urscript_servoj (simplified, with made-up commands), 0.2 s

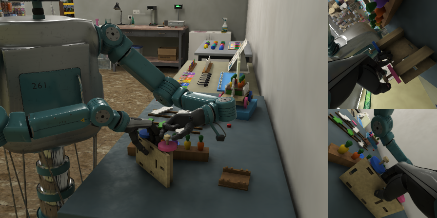R joints 60 0 -80 85 59 -39 -18, 380 219 947, 16 31 -94, -7 95 31, 19, tips 15 29 125, 24 63 125, 7 63 125. L joints 33 38 -10 68 120 -111 -172, 441 249 1005, 38 -90 -20, 92 38 0, 16, tips 15 -25 124, 15 -69 126, 7 -43 71. Torso joints 363. Base. Camera 1198 -275 1403, -79 53 -32, 56 83 0
right: servoj([1.0470, 0.0002, -1.4030, 1.4820, 1.0327, -0.6862, -0.3177])
right: rq_move(205)
right: set_thumb([0.015, 0.029, 0.125])
right: set_index([0.024, 0.063, 0.125])
right: set_middle([0.007, 0.063, 0.125])
left: servoj([0.5687, 0.6556, -0.1833, 1.1949, 2.0935, -1.9290, -2.9971])
left: rq_move(212)
left: set_thumb([0.015, -0.025, 0.124])
left: set_index([0.015, -0.069, 0.126])
left: set_middle([0.007, -0.043, 0.071])
set_torso([0.363])
set_base([0.000, 0.000, 0.0000])

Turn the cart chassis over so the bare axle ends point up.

right: servoj([1.0713, -0.0248, -1.4037, 1.4604, 1.0424, -0.7410, -0.2876])
left: servoj([0.5561, 0.6752, -0.1544, 1.2470, 2.1228, -1.9212, -2.9532])
left: rq_move(211)
left: set_index([0.014, -0.069, 0.126])
left: set_middle([0.007, -0.044, 0.072])
set_base([0.000, 0.000, -0.0003])
